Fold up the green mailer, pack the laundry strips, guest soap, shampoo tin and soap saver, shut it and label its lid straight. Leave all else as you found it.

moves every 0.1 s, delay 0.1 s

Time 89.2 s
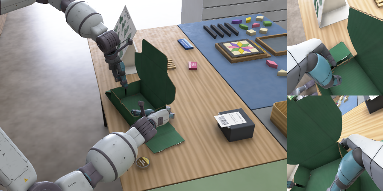C535 R497723529466538586594520529119t521476646i530640648m505641648e411699392 L465716573529588463529455416021t522471654i522414655m508446593e376609631

L503506495518498507500e537495469
L503508495517498508500e536498467
Rt494502500 L504507496517497508500e535500465
Rt495502500 L503508495518497507500i499499501e534503464
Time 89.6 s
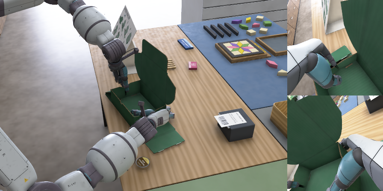C535 R497723529466538586594520529119t521476646i530640648m505641648e411699392 L465718572521596484535477409020t522471654i523415654m508446593e387608621

L502507496514498506500e526503471
L502503498507499503500i499498501
hold
hold
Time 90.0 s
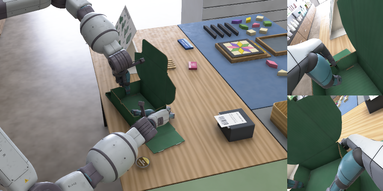C535 R497723529466538586594520529119t522476646i530640648m505641648e412699392 L466719571514599503539497408021t522471654i522414655m509446593e398609610

hold
L502503499
L503504498
Rt493502500 L503503498498500500500
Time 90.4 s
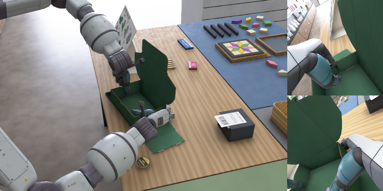C535 R497723529466538586594520529119t522476646i530640648m505641648e412699392 L466720571514599503539498408021t522471654i522414655m509446593e399609609

L501498501496500499500
L497484508492501497500
Rt493501499 L493469516488502495500
L487462528488502495500e455475544
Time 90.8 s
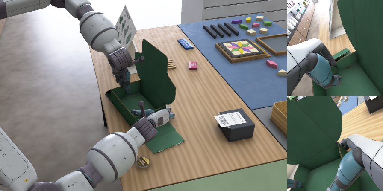C535 R498723529466538586594520529119t522476646i530640648m505641648e412699392 L466717571516599497539492408021t522471654i522413655m509446593e395608614

L483467534491501496500i500501500e454478540
Rt493501500 L490480523495501498500
hold
Ri500497500 L502502499
